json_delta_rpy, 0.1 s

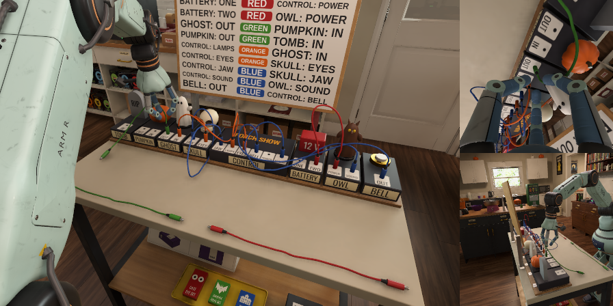R 583 242 134, 18 0 -98, 98 -5 18, 24, tips 0 -19 147, 18 11 146, -17 10 147. Base. Camera -41 -224 491, 77 30 -56, 36 -93 0

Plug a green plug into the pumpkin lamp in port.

{"arm": {"position": {"x": -9.7, "y": 3.6, "z": 10.9}, "grip": 0.16}}
